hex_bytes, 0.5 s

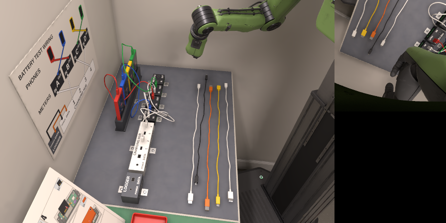R 125 606 947, 11 39 92, -26 90 -35, 8, tips 18 30 106, 18 64 108, 6 43 74, -10 40 66. Base. Camera 824, 0 73 69, 100 0 0

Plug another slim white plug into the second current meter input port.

7E09F57C57155BC30DE9C800800800800800800800800800800800800800800800
